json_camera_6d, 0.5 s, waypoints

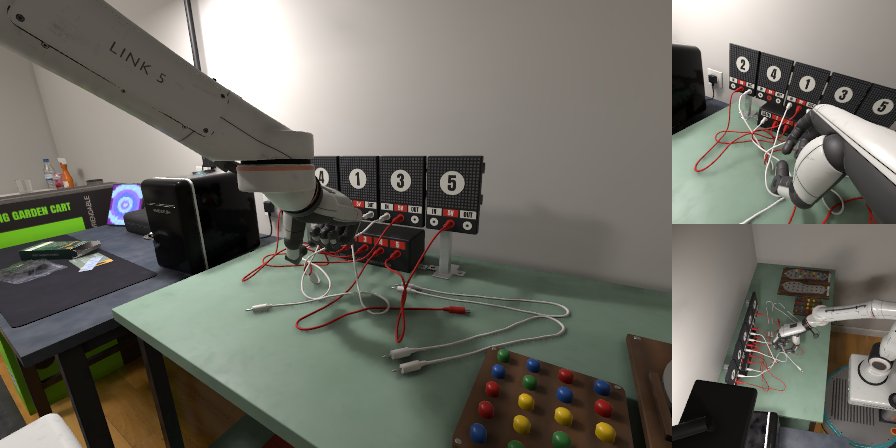R -54 54 630, -16 76 63, 55 -46 70, 3, tips 25 49 155, 25 85 156, 9 62 105, -14 57 94, -30 56 85. Base. Camera 1097, -6 -96 -28
{"arm": {"position": [-0.054, 0.054, 0.630], "rotation": [-0.822, -0.454, 0.344, 0.547, -0.460, 0.700], "gripper": 0.003, "thumb": [0.025, 0.049, 0.155], "index": [0.025, 0.085, 0.156], "middle": [0.009, 0.062, 0.105], "ring": [-0.014, 0.057, 0.094], "little": [-0.030, 0.056, 0.085]}, "base": [0.000, 0.000, 0.000]}

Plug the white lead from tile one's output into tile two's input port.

{"arm": {"position": [-0.086, 0.108, 0.618], "rotation": [-0.897, -0.438, -0.065, 0.098, -0.339, 0.936], "gripper": 0.004, "thumb": [0.025, 0.049, 0.155], "index": [0.025, 0.085, 0.157], "middle": [0.009, 0.062, 0.105], "ring": [-0.014, 0.057, 0.094], "little": [-0.030, 0.056, 0.085]}, "base": [0.000, 0.000, 0.000]}
